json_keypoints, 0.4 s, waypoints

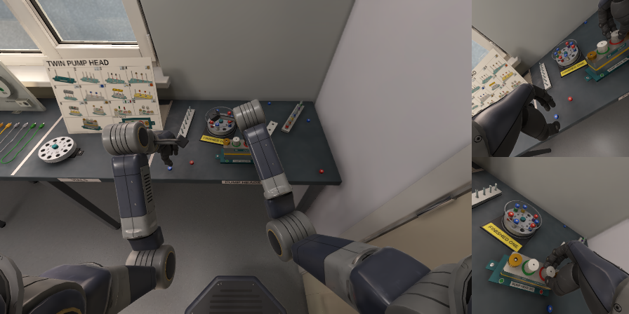R 601 -38 109, 0 0 -100, 98 -20 0, 14, tips 9 32 123, 24 58 124, 4 65 126, -10 43 56, -22 42 51. L 499 213 133, -1 0 -100, -100 0 1, 29, tips 15 -25 124, 24 -69 125, 6 -69 126, -10 -40 66, -22 -39 60. Base. Head 0 52. Camera 110 4 636, 61 0 -79, 0 -100 0
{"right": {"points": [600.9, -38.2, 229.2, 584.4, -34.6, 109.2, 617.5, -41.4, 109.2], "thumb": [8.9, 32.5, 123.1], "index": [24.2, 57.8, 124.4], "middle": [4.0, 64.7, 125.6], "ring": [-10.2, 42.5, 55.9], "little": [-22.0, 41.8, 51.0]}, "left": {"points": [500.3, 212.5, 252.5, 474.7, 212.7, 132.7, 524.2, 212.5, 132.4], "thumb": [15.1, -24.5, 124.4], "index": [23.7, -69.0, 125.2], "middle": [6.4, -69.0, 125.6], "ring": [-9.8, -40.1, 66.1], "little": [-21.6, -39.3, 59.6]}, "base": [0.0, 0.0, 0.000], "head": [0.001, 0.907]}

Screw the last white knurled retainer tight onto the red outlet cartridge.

{"right": {"points": [600.2, -46.2, 230.5, 590.9, -43.2, 110.5, 610.0, -50.4, 110.5], "thumb": [23.8, 64.5, 109.1], "index": [21.2, 44.8, 118.4], "middle": [4.8, 44.5, 115.8], "ring": [-10.7, 42.1, 56.4], "little": [-21.3, 41.0, 51.6]}, "left": {"points": [500.1, 211.2, 252.8, 474.6, 211.6, 133.0, 524.0, 211.3, 132.7], "thumb": [15.1, -24.4, 124.4], "index": [23.6, -68.3, 125.2], "middle": [6.3, -68.2, 125.6], "ring": [-9.9, -40.1, 66.2], "little": [-21.4, -39.4, 59.7]}}
